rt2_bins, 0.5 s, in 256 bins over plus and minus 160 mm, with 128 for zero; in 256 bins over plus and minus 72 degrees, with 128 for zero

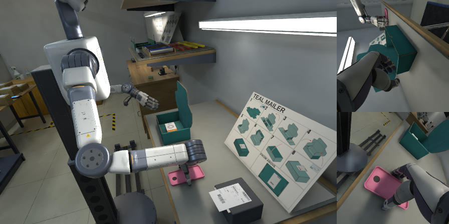R 381 -384 929, 0 0 -100, 2 100 0, 95, tips 15 -8 124, 21 102 126, 4 101 126, -12 102 122, -28 101 104. L 372 157 1025, 82 -1 -58, 1 100 0, 26, tips 15 -27 124, 21 -67 125, 3 -67 125, -13 -68 122, -28 -70 109. Base. Camera 223 -959 1540, 18 87 -45, 96 -26 -11

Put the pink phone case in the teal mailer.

0 128 128 128 128 128 128 46 128 136 128 128 124 128 128 122 128 128 120 128 128 123 130 128 128 128 128 128 128 186 128 128 128 128 128 128 128 128 128 128 128 128 128 128 128 128 128 128
